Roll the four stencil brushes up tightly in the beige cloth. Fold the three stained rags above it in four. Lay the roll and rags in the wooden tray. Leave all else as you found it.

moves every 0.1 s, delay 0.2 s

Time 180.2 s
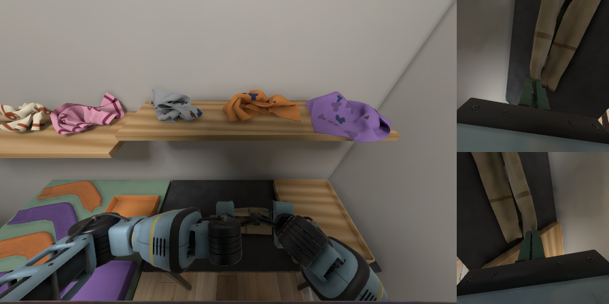C542 R537626311500577564501436577001e593621239 L499628312500577563500563423005e423599283 E500542

R500501493502500500500 L500501493502500500500
R500503493502500500500 L500502493502500500506
R500504493502500500500 L500503493502500500500
R500503494503500500500 L500503494502500500500
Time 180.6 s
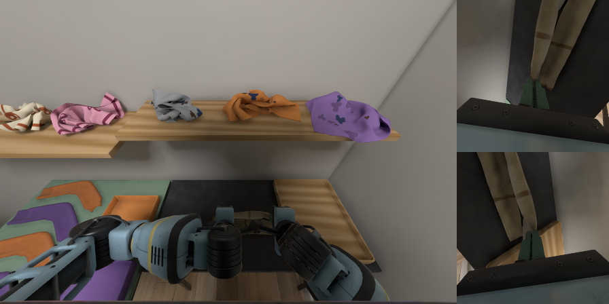C542 R537627308501575566501434575001e595622236 L499628309500575566500566425004e423600282 E500542

R500503494 L500503495502500500500
R500503495502500500500 L500503495502500500500
R500502496 L500502496
hold
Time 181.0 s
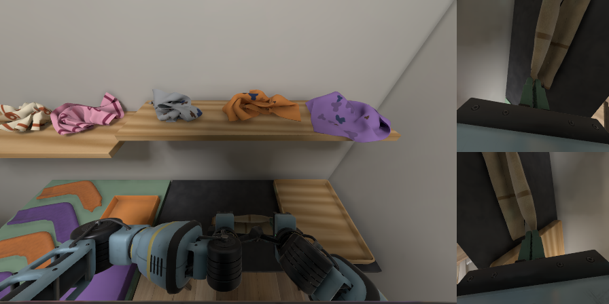C542 R537628305501573568501432573001e596622232 L499630306500573568500568427004e423601281 E500542

R500501500
hold
R500500500
hold
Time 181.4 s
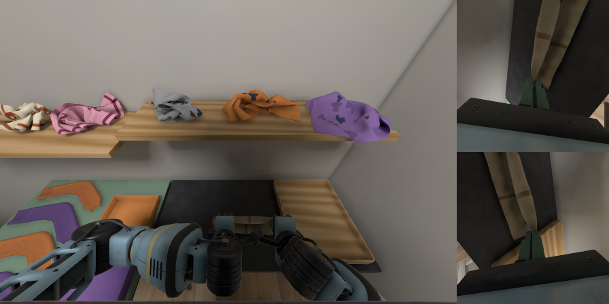C542 R537629304501572569501431572001e597621230 L499630306500573569500569427004e423602281 E500542

hold
hold
hold
hold
